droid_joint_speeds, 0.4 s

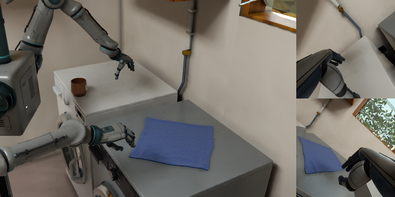R joints 46 90 124 137 30 28 -137, 499 -160 996, 42 25 -87, 76 42 49, 21, tips 15 29 122, 21 65 123, 4 65 123, -12 65 120, -28 67 108. L joints 161 10 -24 120 82 26 -87, 469 470 996, -7 20 -98, -70 -71 -10, 93, tips 15 10 122, 21 -103 119, 4 -105 123, -13 -105 120, -29 -101 99. Torso joints 809. Camera 553 -1116 1693, 2 88 -47, 100 -1 3

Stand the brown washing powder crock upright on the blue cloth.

[0.00, 0.00, 0.00, 0.00, 0.00, 0.00, 0.00, 0.78, 0.000, 0.000, 0.000, 0.000, 0.000, 0.000, 0.000, 0.000, 0.000, 0.000, 0.000, 0.000, 0.000, 0.000, 0.000, 0.12, -0.15, -0.26, 0.29, 0.41, 0.32, -0.28, 0.00, 0.000, 0.000, 0.000, 0.000, 0.000, 0.000, 0.000, 0.000, 0.000, 0.000, 0.000, 0.000, 0.000, 0.000, 0.000, 0.000]
